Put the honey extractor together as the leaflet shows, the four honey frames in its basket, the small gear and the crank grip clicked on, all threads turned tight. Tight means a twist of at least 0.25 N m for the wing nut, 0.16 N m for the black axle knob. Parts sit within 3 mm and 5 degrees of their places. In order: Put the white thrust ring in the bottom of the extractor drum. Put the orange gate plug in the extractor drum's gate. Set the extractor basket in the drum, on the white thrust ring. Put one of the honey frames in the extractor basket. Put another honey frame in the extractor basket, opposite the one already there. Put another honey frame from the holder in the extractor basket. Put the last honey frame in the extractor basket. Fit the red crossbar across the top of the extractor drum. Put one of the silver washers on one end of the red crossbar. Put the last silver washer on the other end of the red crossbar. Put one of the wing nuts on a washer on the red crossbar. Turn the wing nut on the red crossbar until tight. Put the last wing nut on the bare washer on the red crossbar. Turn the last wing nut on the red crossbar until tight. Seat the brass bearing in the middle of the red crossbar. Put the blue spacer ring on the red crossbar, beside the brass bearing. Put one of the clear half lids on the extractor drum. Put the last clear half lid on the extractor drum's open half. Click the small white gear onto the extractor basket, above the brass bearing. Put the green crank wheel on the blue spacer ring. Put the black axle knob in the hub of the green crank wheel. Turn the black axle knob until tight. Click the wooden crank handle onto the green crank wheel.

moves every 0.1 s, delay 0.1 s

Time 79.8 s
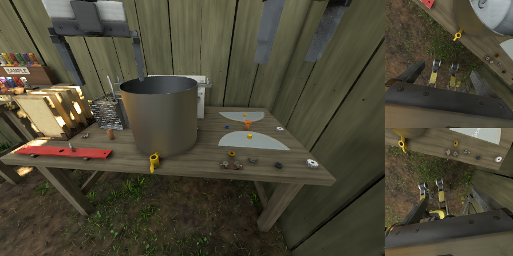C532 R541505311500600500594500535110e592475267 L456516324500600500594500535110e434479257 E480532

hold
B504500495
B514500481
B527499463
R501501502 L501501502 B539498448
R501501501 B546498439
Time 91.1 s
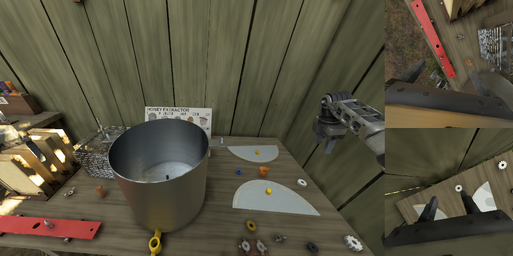C532 R643594357525597494475501403056e611550292 L364580315500600500564500577110e384519246 E480532

R500492500e500488500 L500492500e500489500
hold
R500499500
hold
hold
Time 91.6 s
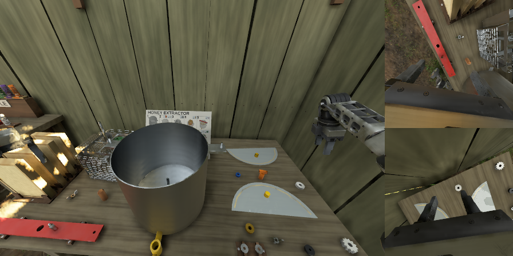C532 R643595357525597494475500403056e611549291 L364582315500600500564500577110e384518246 E480532

hold
R499509498
R498521496499499500500
R496536493499496500500
R494548491500494500500
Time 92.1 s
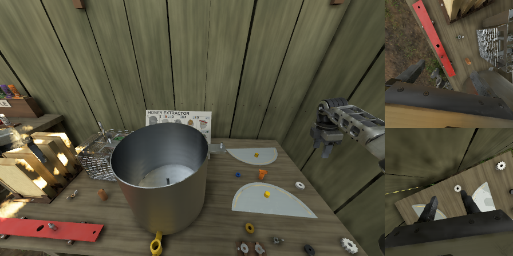C532 R643601356525597494476500403056e612550290 L364582315500600500564500577110e384518246 E480532

R494556489500492501500
R494558488500491501500
R493557489500491500500
R494553490501492500500
R496541494501495500500
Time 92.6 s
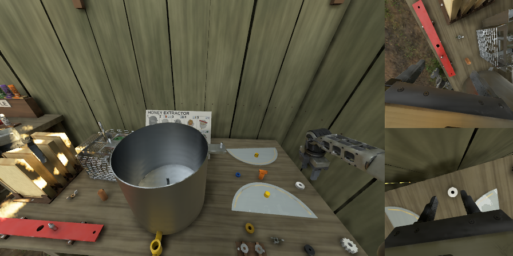C532 R639631350526597497491500400056e614556284 L364582315500600500564500577110e384518246 E480532

R498527497500498500500
R499513500
hold
hold
hold
R500500500
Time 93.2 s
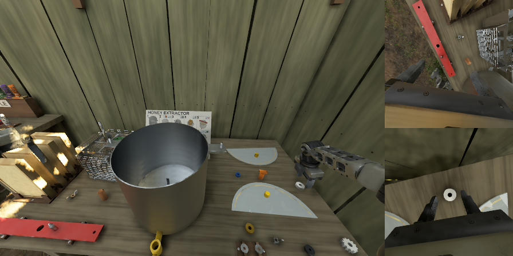C532 R638641349526597498494500400056e611562284 L364582315500600500564500577110e384518246 E480532

R500501500
R500505500
R500511500
R500514499
R500514499
R500514500
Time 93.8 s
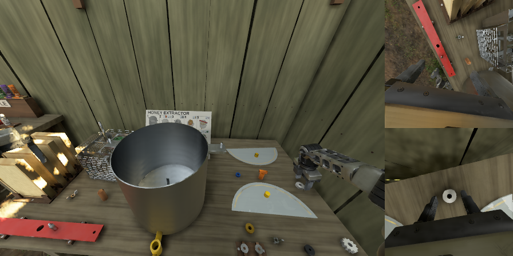C532 R638646349526597498494500400056e610564285 L364582315500600500564500577110e384518246 E480532

R500512501
R499507500
hold
hold
R501500500500500500460
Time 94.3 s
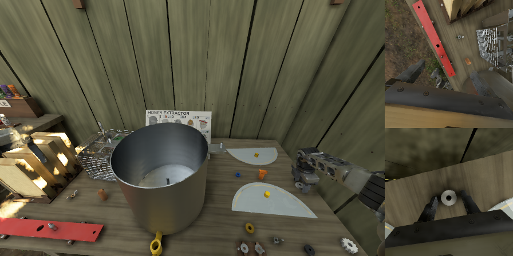C532 R638650349526597498494500400056e607567286 L364582315500600500564500577110e384518246 E480532

R500500500500500500460
R500500500500500500465
R500500500
hold
hold
R500489500
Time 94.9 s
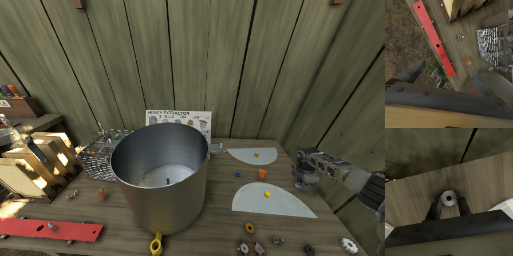C532 R638650349526597498494500400034e607567286 L364582315500600500564500577110e384518246 E480532

R500475500
R498458502500499500500
R494446504e518469490
R488438507500497501500e516466493
R483437509500496501500e511469497
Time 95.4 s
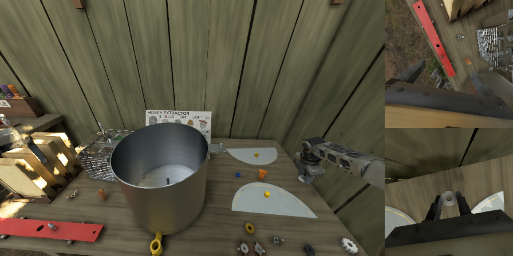C532 R637634350526596499495500400034e614557283 L364582315500600500564500577110e384518246 E480532

R478439511499496501500
R474441513499495501500
R471443513500494501500
R469444513500493501500
R465446512500493502500
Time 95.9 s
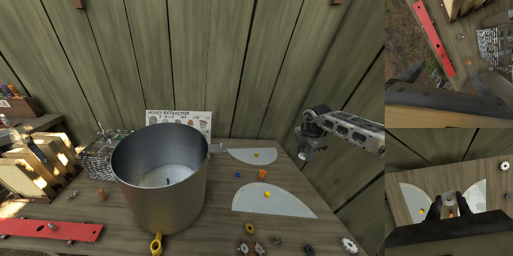C532 R625601356525597501504500400034e616546283 L364582315500600500564500577110e384518246 E480532

R463448512500493502500
R460449511499493502500e483500525
R459451509499493503500e484488526
R463458506500494503500e490479518
R469467504500495502500e494474512
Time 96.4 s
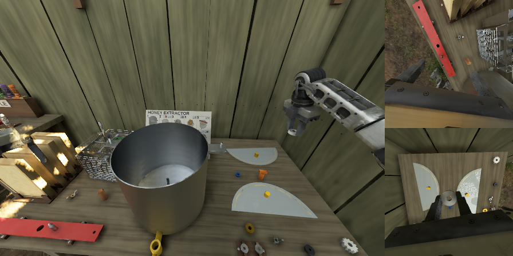C532 R605573362521598503517500402034e609545294 L364582315500600500564500577110e384518246 E480532

R472471502500496502500e496471509
R470470501499496503500e495469507 Le501498500
R466469498499495504500e493468506
R464467496499495503500e491468506
R458465493499495504500e489465505
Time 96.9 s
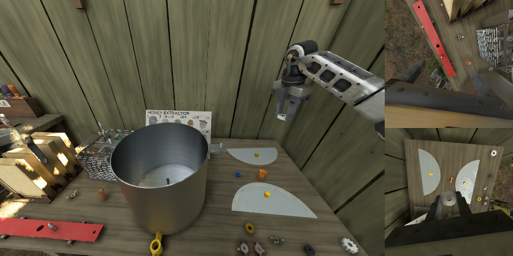C532 R588556362516599504526500403034e606530299 L364582315500600500564500577110e384518246 E480532

R452463489499494505500e486464505
R448462485499494505500e484465505
R446464482498494505500e482468504
R445468479498494505500e480471505
R444471478498494505500e479471503
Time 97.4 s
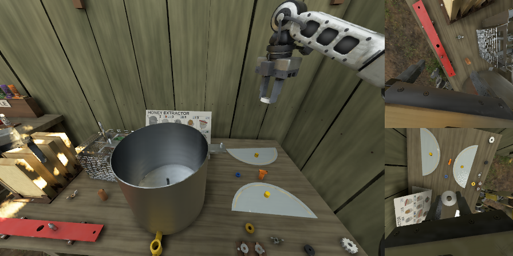C532 R562537356508600503536500407034e598512302 L364582315500600500564500577110e384518246 E480532

R443474476498493505500e477466499
R442478475498493504500e474461494
R441483476498493503500e470465495
R440487477499492502500e466474501
R438493481500490501500e462483506
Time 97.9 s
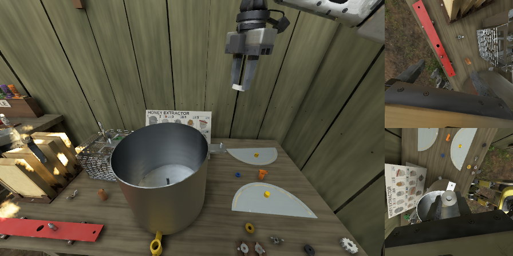C532 R531524343501600500547500412034e584493301 L364582315500600500564500577110e384518246 E480532

R437500484501488499500e456487508
R438510490502487497500e452492509
R440520496504486495500e450497510
R447533503506486494500e453504510
R454543506506487495500e458510510
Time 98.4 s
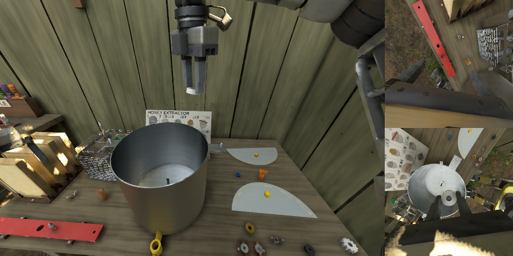C532 R498526336505600504565500424034e560487306 L364582315500600500564500577110e384518246 E480532

R463552508506488495500e466515511
R471557508506490496500
R478561508505492497500
R483563507504494497500
R487564506503495498500
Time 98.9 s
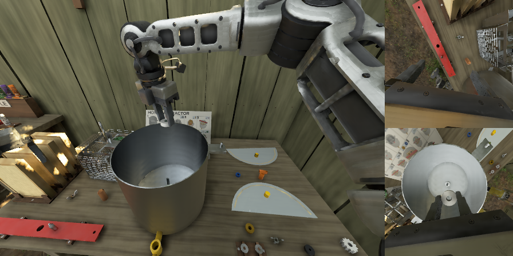C532 R479554339512598516579500439034e542496312 L364582315500600500564500577110e384518246 E480532

R490564505503496499500
R493564504502497499500
R494565502502498499500
R496564502
R498560501
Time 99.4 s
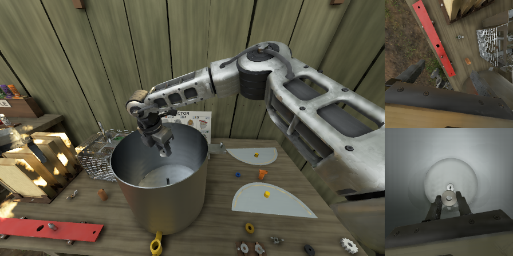C532 R473589341514597521583499445034e532512317 L364582315500600500564500577110e384518246 E480532

R499547501
R500533500
R500517500
hold
hold
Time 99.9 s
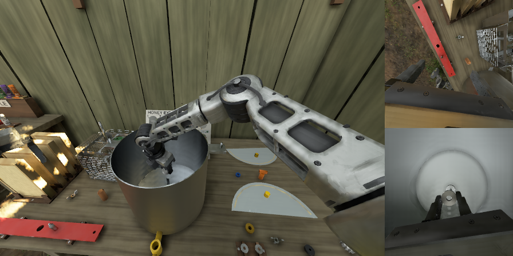C532 R473611342514597521583500445034e528525319 L364582315500600500564500577110e384518246 E480532

hold
hold
R500507500
R500515500
R500520499501499500500
R500520500
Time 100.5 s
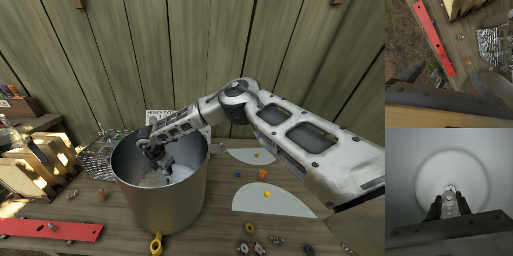C532 R473614342514597521583500445034e527527319 L364582315500600500564500577110e384518246 E480532

R500517500
R500513500
R500510500
R500509500
R500505500
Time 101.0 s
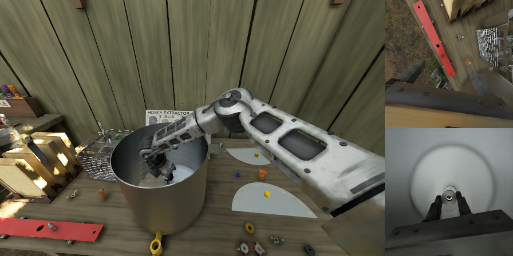C532 R473623342514597522584500445034e526532319 L364582315500600500564500577110e384518246 E480532

R500502500
hold
hold
R500509500
R500519500
R500527500e497523498
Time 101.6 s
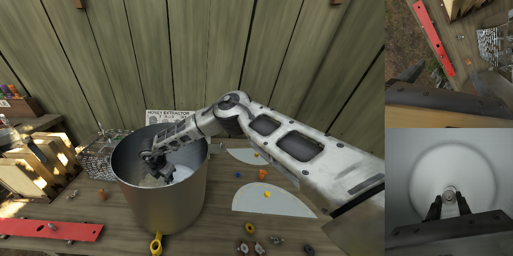C532 R473625342514597522584501445034e525534319 L364582315500600500564500577110e384518246 E480532

R500530500500501500500e496527497 Le499503500
R500531499
R500528500
R500520500
R500512500
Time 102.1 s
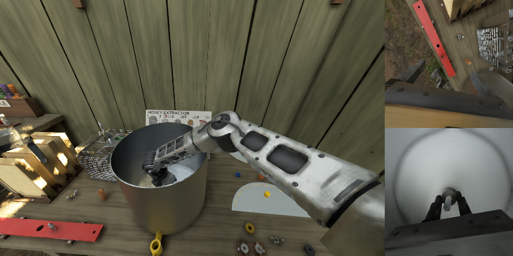C532 R473640341514596522583500445034e523546317 L364582315500600500564500577110e384518246 E480532

R500505500e501508499
hold
hold
R500500500
R500500500500500500522
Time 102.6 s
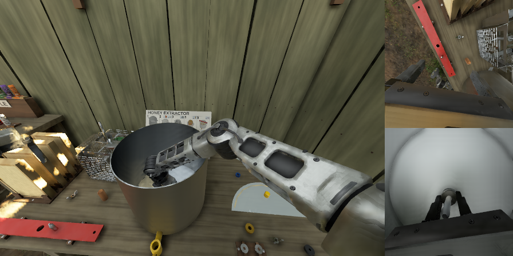C532 R473644342514597522583500445034e522550316 L364582315500600500564500577110e384518246 E480532

hold
hold
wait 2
R499499500
R499497500
R500490500
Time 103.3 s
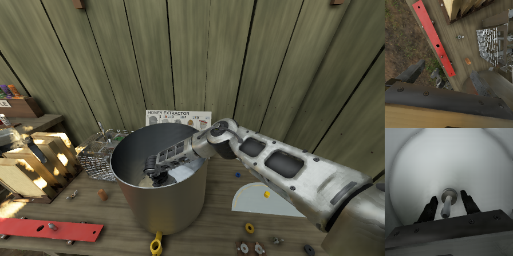C532 R473644342514597522583500445056e522550316 L364582315500600500564500577110e384518246 E480532

R501480500
R500464500
R500453500
R500456500
R500468500500500500506
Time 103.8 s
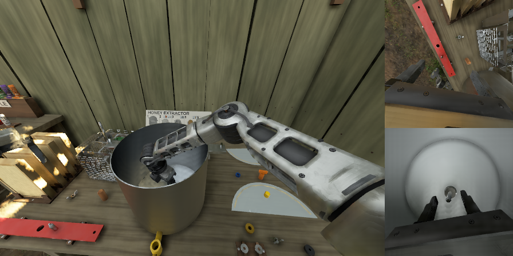C532 R473627342514596522583501445056e526539319 L364582315500600500564500577110e384518246 E480532

R500487500
R500502500
R500506500
R500503500
hold
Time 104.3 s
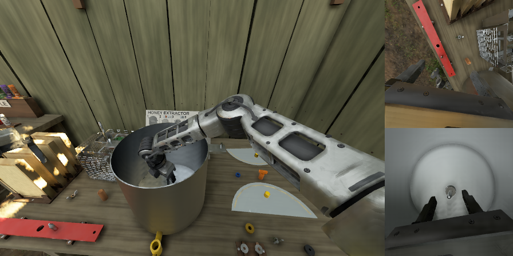C532 R473623342514596522583501445062e527535320 L364582315500600500564500577110e384518246 E480532

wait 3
R500498500 L500498500
R500492500e498491499 L500491500e500492500
R500483500e498482499 L500483500e500482500
R500476500e499476500 L500476500e500476500
R500473500e500475500 L501473500e501475500
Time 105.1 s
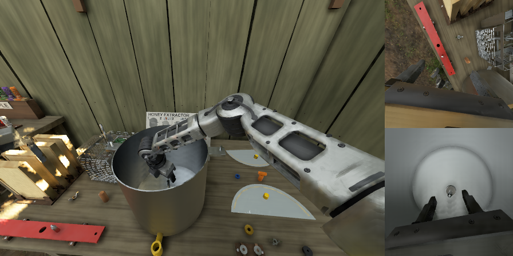C532 R473622342514596522583501445062e527536319 L364581315500600500564500577110e384519246 E480532

R500474500e501477500 L501474500e501478500
R500481500e500482500 L500481500e500483500
R500483500e499483500 L500484500e500483500
R500483500e499483500 L500484500e500482500
R500486500e499485500 L500486500e500483500
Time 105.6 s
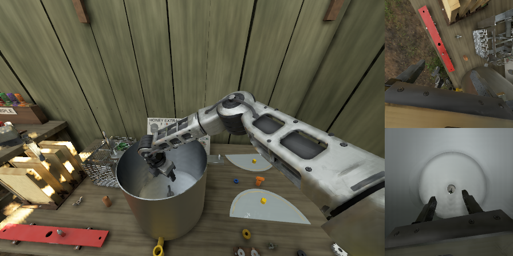C532 R473621342514596522583500445062e528534319 L365580315500600500564500577110e384518246 E480532

Re498492499 Le499490501
hold
hold
hold
hold
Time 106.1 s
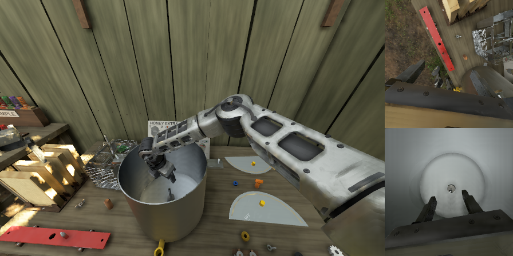C532 R473623341514596522583500445062e527535319 L365582315500600500564500577110e384518246 E480532

R505489501
R510477502
R517463504500499500500
R525453505
R534449509499498499500
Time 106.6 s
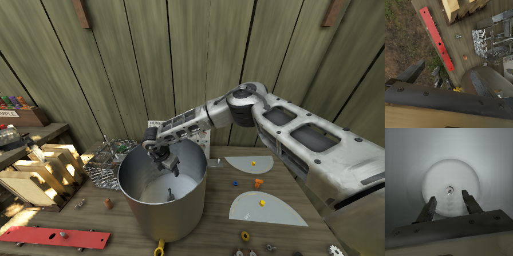C532 R478611343514596523584501446062e533528321 L364582315500600500564500577110e384518246 E480532

R540451511499496499500
R547459514500495500500
R553470517500494500500
R558484519500493499500e555492491
R561496520500492499500e554498488
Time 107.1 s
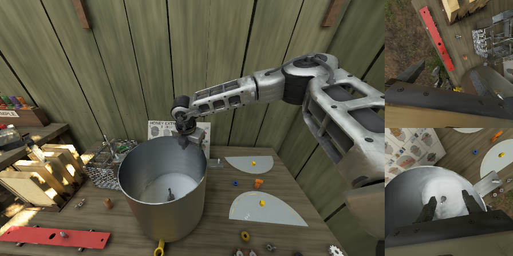C532 R502590350512597523588501453062e559514320 L364582315500600500564500577110e384518246 E480532

R561507518499493500500e552506486
R561515515499495500500e549514485
R560522512500496499500e548523483
R559527509
R557531505500499500500e539526479
